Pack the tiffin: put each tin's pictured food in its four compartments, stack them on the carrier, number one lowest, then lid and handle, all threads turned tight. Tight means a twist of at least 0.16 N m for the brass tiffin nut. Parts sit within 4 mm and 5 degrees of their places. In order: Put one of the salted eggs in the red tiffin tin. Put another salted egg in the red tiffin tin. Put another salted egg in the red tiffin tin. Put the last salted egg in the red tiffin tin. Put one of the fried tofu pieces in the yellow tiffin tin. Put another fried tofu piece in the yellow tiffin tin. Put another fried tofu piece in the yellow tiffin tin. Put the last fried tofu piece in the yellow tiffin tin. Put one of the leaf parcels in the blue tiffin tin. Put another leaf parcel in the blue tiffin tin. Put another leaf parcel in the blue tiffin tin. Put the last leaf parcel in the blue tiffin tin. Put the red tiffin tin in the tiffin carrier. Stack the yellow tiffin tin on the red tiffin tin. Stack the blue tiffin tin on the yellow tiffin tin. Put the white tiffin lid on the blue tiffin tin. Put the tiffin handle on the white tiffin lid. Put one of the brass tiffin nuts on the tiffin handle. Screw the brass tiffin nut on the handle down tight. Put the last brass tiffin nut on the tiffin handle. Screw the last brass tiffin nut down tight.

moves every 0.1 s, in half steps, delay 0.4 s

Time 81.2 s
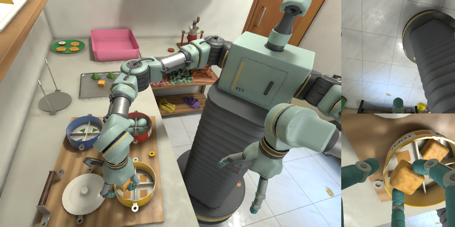C544 R475653323500600500562500579046t500465646i525515648m476514649e480590393 L568621317500600500417500556142t500582647i571459647m429459647e636568295

hold
hold
hold
R504510502
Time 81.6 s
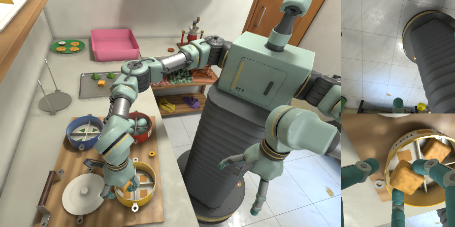C544 R476653321499600501562500579046t500465646i525515648m476514649e481590392 L569622316500600500417500555142t500582647i571459647m429459647e636568295

R506526503
R506550503499498499500
R504562504
R503562503
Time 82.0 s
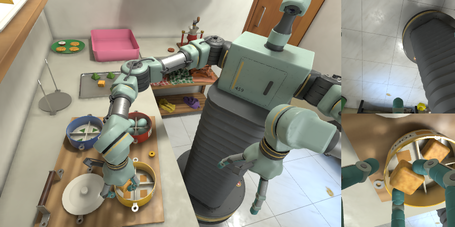C544 R475653322500600500562500579046t500465646i525515648m476514649e481590392 L569622316500600500417500555142t500582647i571459647m429459647e636568295

R503552503
R501534501
R503520503
hold
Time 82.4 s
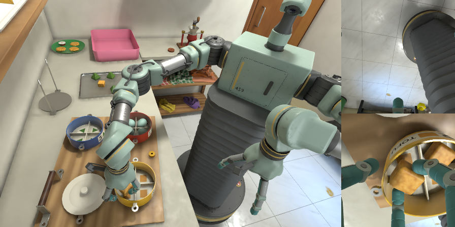C544 R476662322500600500561500579046t500465646i525515648m476514649e481597392 L569622316500600500417500555142t500582647i571459647m429459647e636568295

R503500503
hold
hold
Ri503502500m497501500
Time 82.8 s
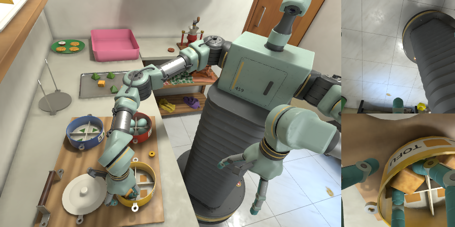C544 R476668322500600500561500579046t500465646i525515648m476514649e482600392 L569622316500600500417500555142t500582647i571459647m429459647e636568295

Ri502501500m498501500
hold
Ri502501499m498501499
hold
Rm498501499
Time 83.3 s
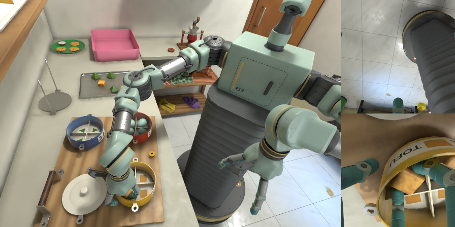C544 R476669322500600500561500579046t500465646i526515649m475514649e482600392 L569622316500600500417500555142t500582647i571459647m429459647e636568295

Ri502501499m498501499
Rm498501499
Ri502501499m498501499
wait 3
R503490503
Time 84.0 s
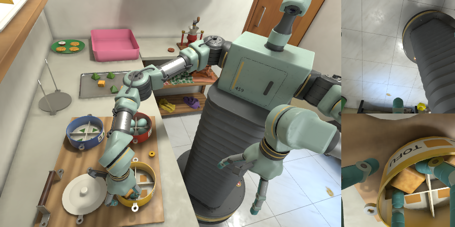C544 R476669322500600500561500579053t500465646i530517647m471516647e482600392 L569622316500600500417500555142t500582647i571459647m429459647e636568295

R503480503
R501456504
R500438508500502500500
R492424524500508500500
R486428546500514500500
R476444573500522500500
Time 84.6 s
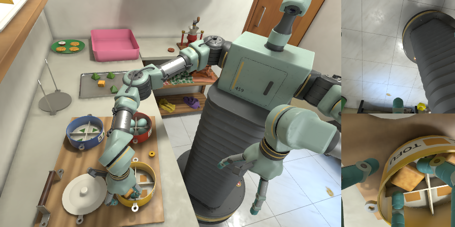C544 R476666322500600500561500579054t500465646i531518646m470517646e482598392 L569622316500600500417500555142t500582647i571459647m429459647e636568295

R467462595500528500500
R461478612501534499500
R456486619500538500500
R459490622501540499500
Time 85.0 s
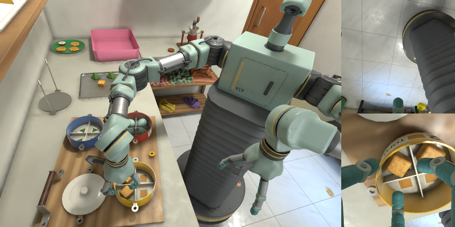C544 R474655327500600500565500576054t500465646i531518646m470517646e478592396 L569622316500600500417500555142t500582647i571459647m429459647e636568295

R458492623500540500500
R459490622501538499500
R459490622500538500500
R459492622501538499500
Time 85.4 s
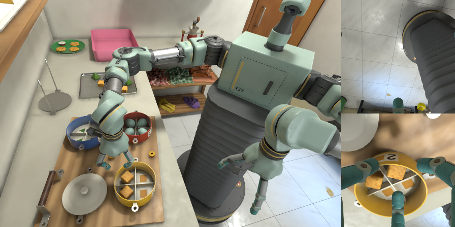C544 R467651346500600499580501560054t500465646i531518646m470517646e469590415 L569622316500600500417500555142t500582647i571459647m429459647e636568295

R459494622503540500500
R458496621503538500500
R458498621500538500500
R458498621500538500500
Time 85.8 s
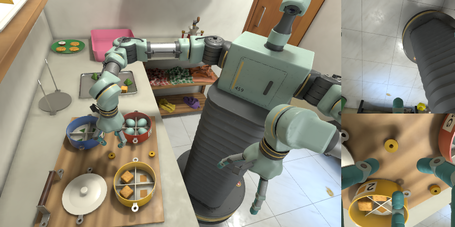C544 R458650372500600499594500535054t500465646i531518646m470517646e464590443 L569622316500600500417500555142t500582647i571459647m429459647e636568295

R459498622500540500500
R459496622500538500500
R459498622500538500500
R458498621501538501500
